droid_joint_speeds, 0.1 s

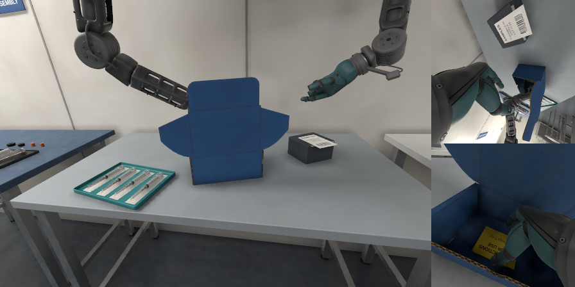R joints -20 20 -77 82 119 56 -58, 52 13 37, -2 27 -96, 99 -10 -5, 54, tips 15 -1 125, 15 93 126, 6 43 74, -10 40 66. L joints 19 86 -85 110 129 -56 100, 122 279 261, -2 -99 -17, 74 -13 66, 29, tips 15 -16 124, 15 -77 125, 6 -43 74, -10 -40 66. Torso joints 655. Base. Camera 672 -141 366, -91 19 -37, 23 97 -6

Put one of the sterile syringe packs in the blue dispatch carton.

[-0.17, 0.22, 0.02, 0.63, 0.09, 0.23, -0.36, 0.57, 0.000, 0.040, 0.000, 0.000, -0.050, 0.000, 0.000, 0.000, 0.000, 0.000, 0.000, 0.000, 0.00, 0.01, 0.00, 0.00, 0.00, -0.01, 0.00, 0.70, 0.000, 0.000, 0.000, 0.000, 0.000, 0.000, 0.000, 0.000, 0.000, 0.000, 0.000, 0.000, -0.001, 0.000, 0.000, 0.00]
